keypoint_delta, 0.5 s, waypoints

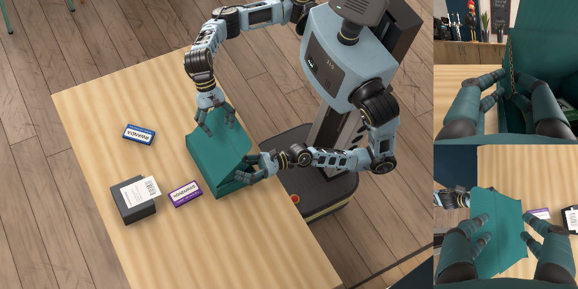R 53 1310 817, 29 83 -48, -92 9 -39, 53, tips 19 -34 131, 19 34 131, -19 34 131, -19 -34 131. L 122 1455 733, -95 -2 -32, -32 -4 95, 0, tips 19 7 130, 19 -6 130, -19 -7 130, -19 6 130. Base. Camera 1567, 3 87 50, 100 -4 0

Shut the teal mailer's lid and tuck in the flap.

R529518489514503530513512515t500500500i500500500m500500500r500500500 L500501499499500501499500501t500487493i500514493m500516492r500484491 B500500500
